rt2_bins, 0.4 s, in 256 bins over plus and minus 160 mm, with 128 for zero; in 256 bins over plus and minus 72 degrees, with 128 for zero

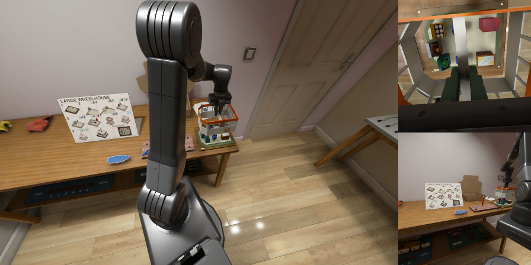R 345 -421 216, 0 0 -100, -33 -95 0, 13. Base. Camera -101 -41 716, 56 -33 -76, -50 -87 0

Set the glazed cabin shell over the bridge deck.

0 127 129 113 128 128 128 255 128 128 128
